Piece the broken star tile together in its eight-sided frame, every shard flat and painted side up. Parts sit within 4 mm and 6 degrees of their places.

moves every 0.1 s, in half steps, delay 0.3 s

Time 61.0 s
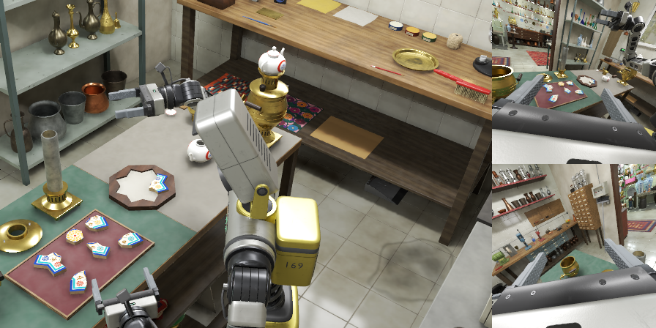C537 R433736609406507467468514594110e512781674 L455784501463507593593498538110e524831442

B500500511
R502500502 L500500502
hold
hold
hold
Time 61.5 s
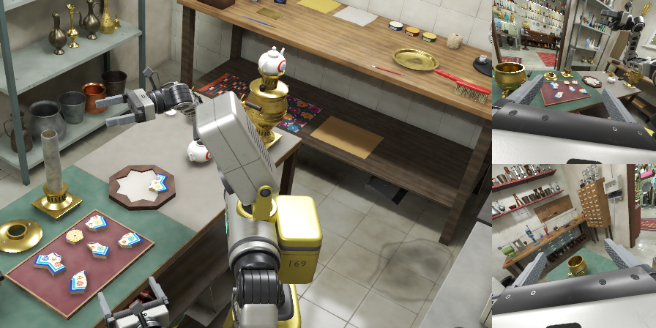C537 R429736600409507460461514591110e501781670 L459784494455507589589498545110e534831441

R494522515496502497500
R489544533495504493500e595468529
R483554546496504487500e629422531
R477554557497506481500e619404515
R469556568498508477500e583426501
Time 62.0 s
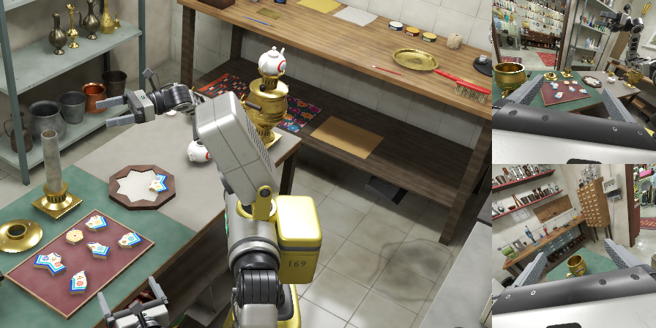C537 R428739603408508461462516591110e504781672 L459784494456507589589498545110e534831441

R463566581497512469500e537462496
R461576591498516461500e506492499
R465588590499518453500
R471592582502520450500
R481598570502524450500
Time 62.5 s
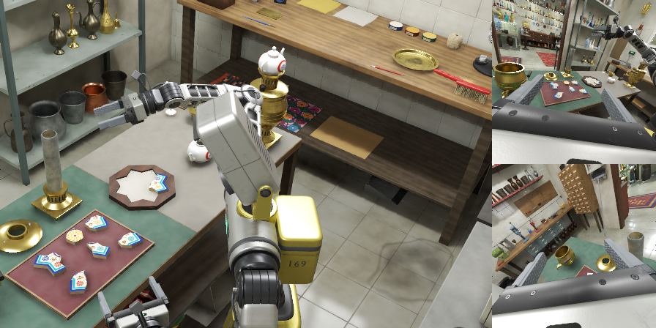C537 R420755621409527467474526593110e529764675 L459784494456507589589498545110e534831440

R488606561502526450500e432582497
R501612545504528450500e435582490
R512616528506530452500
R523618510505534454500
R533618493503534456500
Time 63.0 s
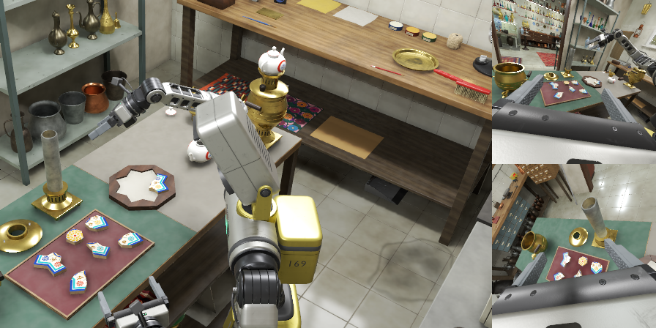C537 R415781640426565484507531595110e517775675 L459784494456507589589498545110e534831440

R545614475502534460500
R551606460502534464500
R556598444503534468500
R559590436504532472500
R560584431503530478500
